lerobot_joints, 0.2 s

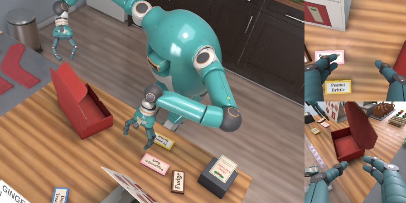R joints 92 103 -69 109 140 -44 35, 523 -254 190, 32 69 -65, 91 -42 1, 36, tips 0 -27 145, 12 26 146, -12 26 146. L joints 82 83 -46 123 -101 89 -12, 489 283 112, 27 6 -96, 31 -95 3, 90, tips 0 56 146, 12 -51 147, -12 -51 147. Torso joints 392. Base. Camera 1001 817 1128, -50 -48 -72, -77 63 12
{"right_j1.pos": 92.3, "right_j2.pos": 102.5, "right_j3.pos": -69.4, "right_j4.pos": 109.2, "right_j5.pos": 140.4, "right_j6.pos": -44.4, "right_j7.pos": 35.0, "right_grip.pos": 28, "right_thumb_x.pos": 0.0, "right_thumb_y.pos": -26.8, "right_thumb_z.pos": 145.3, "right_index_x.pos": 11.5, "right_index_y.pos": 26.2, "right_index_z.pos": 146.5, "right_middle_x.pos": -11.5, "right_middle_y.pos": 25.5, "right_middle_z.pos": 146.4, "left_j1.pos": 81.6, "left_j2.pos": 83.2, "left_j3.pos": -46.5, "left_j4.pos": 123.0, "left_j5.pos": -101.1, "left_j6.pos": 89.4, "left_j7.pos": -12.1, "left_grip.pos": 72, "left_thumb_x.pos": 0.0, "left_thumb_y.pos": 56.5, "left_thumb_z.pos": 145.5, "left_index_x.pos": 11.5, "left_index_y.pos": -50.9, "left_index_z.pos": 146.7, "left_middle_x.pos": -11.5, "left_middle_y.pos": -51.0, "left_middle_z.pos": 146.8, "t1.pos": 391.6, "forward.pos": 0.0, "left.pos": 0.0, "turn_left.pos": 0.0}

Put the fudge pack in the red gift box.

{"right_j1.pos": 92.4, "right_j2.pos": 102.5, "right_j3.pos": -69.4, "right_j4.pos": 109.2, "right_j5.pos": 140.4, "right_j6.pos": -44.4, "right_j7.pos": 35.0, "right_grip.pos": 28, "right_thumb_x.pos": 0.0, "right_thumb_y.pos": -27.0, "right_thumb_z.pos": 145.3, "right_index_x.pos": 11.5, "right_index_y.pos": 26.5, "right_index_z.pos": 146.4, "right_middle_x.pos": -11.5, "right_middle_y.pos": 25.7, "right_middle_z.pos": 146.4, "left_j1.pos": 75.7, "left_j2.pos": 91.8, "left_j3.pos": -44.6, "left_j4.pos": 122.5, "left_j5.pos": -97.5, "left_j6.pos": 85.1, "left_j7.pos": -12.3, "left_grip.pos": 61, "left_thumb_x.pos": 0.0, "left_thumb_y.pos": 49.5, "left_thumb_z.pos": 145.5, "left_index_x.pos": 11.5, "left_index_y.pos": -45.9, "left_index_z.pos": 146.7, "left_middle_x.pos": -11.5, "left_middle_y.pos": -46.0, "left_middle_z.pos": 146.8, "t1.pos": 391.6, "forward.pos": 0.0, "left.pos": 0.0, "turn_left.pos": 0.0}
